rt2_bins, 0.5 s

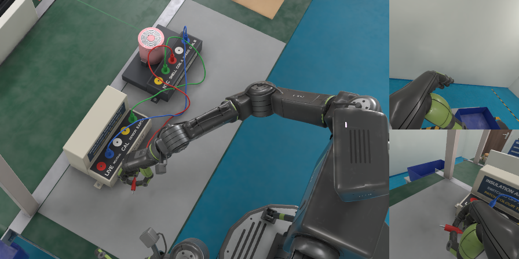R 554 112 42, -10 42 -90, 97 25 1, 1, tips 18 35 106, 19 56 108, 7 45 63, -10 42 56, -22 42 51. L 453 445 464, 86 5 -52, 1 -100 -8, 96, tips 15 12 123, 21 -106 124, 4 -106 125, -13 -107 122, -28 -104 102. Base. Camera 216 529 1546, 15 -40 -90, -90 -42 3

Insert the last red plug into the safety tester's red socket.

0 138 128 157 97 101 147 255 129 131 126 128 126 126 128 128 128 128 128 128 128 128 128 128 128 128 128 128 128 0 128 128 128 128 128 128 128 128 128 128 128 128 128 128 128 128 128 128
